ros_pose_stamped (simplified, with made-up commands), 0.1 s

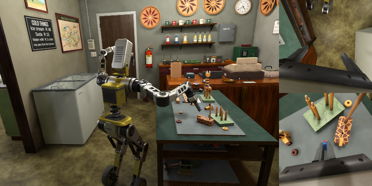R 176 -639 90, 9 -50 -86, -98 -19 0, 10. L 448 191 368, 0 0 -100, 0 100 0, 110. Base. Camera -1117 -907 635, 81 50 -30, 52 -86 -5
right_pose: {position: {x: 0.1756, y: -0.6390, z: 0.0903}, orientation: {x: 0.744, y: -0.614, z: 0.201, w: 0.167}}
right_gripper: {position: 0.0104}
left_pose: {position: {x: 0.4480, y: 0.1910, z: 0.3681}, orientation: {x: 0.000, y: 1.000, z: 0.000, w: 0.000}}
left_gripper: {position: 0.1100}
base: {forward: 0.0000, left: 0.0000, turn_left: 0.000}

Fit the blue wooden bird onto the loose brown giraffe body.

right_pose: {position: {x: 0.1616, y: -0.6537, z: 0.0903}, orientation: {x: 0.691, y: -0.674, z: 0.187, w: 0.183}}
right_gripper: {position: 0.0003}
left_pose: {position: {x: 0.4480, y: 0.1909, z: 0.3681}, orientation: {x: 0.000, y: 1.000, z: 0.000, w: 0.000}}
base: {forward: -0.0001, left: 0.0000, turn_left: 0.000}
